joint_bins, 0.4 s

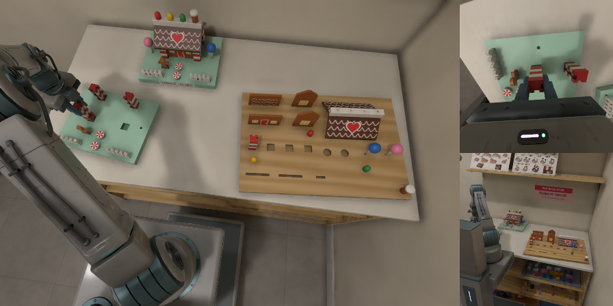R joints -43 45 1 86 -1 50 -39, 487 402 96, 0 0 -100, 99 -13 0, 26. Torso joints 524. Base. Camera 144 -149 797, 34 5 -94, 13 -99 0

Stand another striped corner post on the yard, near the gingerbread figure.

130 131 129 126 129 129 127 1 128 128 128 128
